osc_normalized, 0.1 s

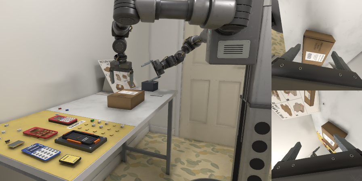R 521 -238 175, 75 54 -39, -47 2 -88, 110. L 575 96 153, 6 -23 -97, 100 -5 8, 104. Base. Camera 185 1013 308, 31 -93 -20, -95 -32 0

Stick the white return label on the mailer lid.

[0.000, 0.000, 0.000, 0.000, 0.000, 0.000, -1.00, -0.019, 0.142, 0.035, -0.043, -0.017, -0.007, -0.96, 0.000, 0.000, 0.000]
